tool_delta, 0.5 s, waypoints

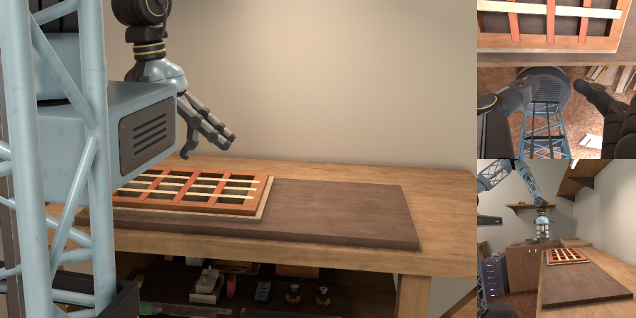R -135 301 1111, 14 99 -1, 98 -14 -16, 50, tips 0 -37 176, 30 120 161, 0 36 178, -30 122 159. Base. Camera 1308, 0 27 96, 100 -1 0

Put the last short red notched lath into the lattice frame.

R483501492499498500501t500500500i500505496m500500500r500504496 B500500500
